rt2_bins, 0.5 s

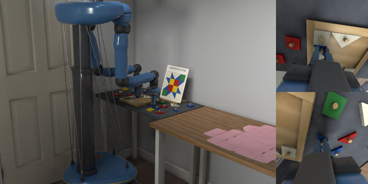R 389 -203 25, 0 0 -100, 50 -87 0, 11. L 420 36 37, 0 0 -100, -6 -100 0, 21. Base. Camera -1365 -2098 810, 62 74 -26, 77 -64 0

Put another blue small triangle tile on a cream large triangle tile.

0 127 130 148 128 128 130 255 130 129 147 128 128 130 185 128 128 128
